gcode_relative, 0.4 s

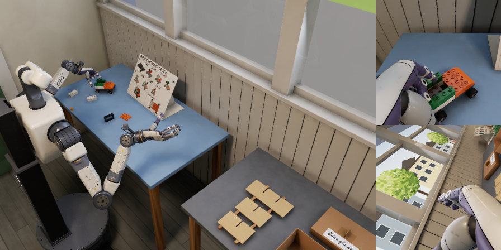R 480 -470 367, 93 -1 36, -2 -100 1, 96, tips 15 -12 123, 21 106 124, 4 106 125, -13 107 122, -28 104 102. L 581 481 100, 21 -45 -87, -90 -44 1, 58, tips 15 3 124, 15 -97 126, 6 -43 72, -10 -40 62, -22 -39 56. Base. Camera -289 -1476 1410, 51 57 -65, 74 -67 -2

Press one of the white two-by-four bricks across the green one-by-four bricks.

T2 G91 G1 X-34.4 Y-14.8 Z-12.0 A10.4 B3.8 C-27.6 S58.9
T2 M100 (ring) 0.1 0.2 2.7
T2 M100 (little) 0.1 0.2 2.8
